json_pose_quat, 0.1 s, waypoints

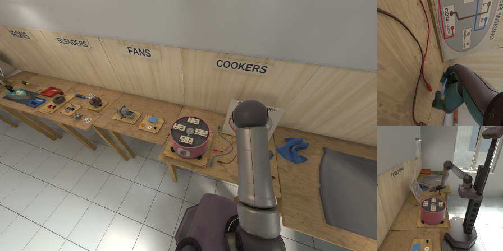R 513 -108 35, 16 -66 -74, 98 17 5, 14, tips 18 27 107, 17 67 108, 6 44 75, -10 40 66, -21 39 59. Base. Camera 10 188 795, 55 28 -78, 45 -89 0
{"arm": {"position": [0.513, -0.108, 0.035], "rotation": [0.292, 0.606, 0.708, -0.213], "gripper": 0.014, "thumb": [0.018, 0.027, 0.107], "index": [0.017, 0.067, 0.108], "middle": [0.006, 0.044, 0.075], "ring": [-0.010, 0.040, 0.066], "little": [-0.021, 0.039, 0.059]}, "base": [0.000, 0.000, 0.000]}

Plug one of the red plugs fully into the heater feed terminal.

{"arm": {"position": [0.511, -0.108, 0.010], "rotation": [0.290, 0.607, 0.711, -0.205], "thumb": [0.018, 0.026, 0.107], "index": [0.018, 0.066, 0.107], "ring": [-0.010, 0.040, 0.065], "little": [-0.022, 0.039, 0.059]}, "base": [0.000, -0.001, 0.000]}
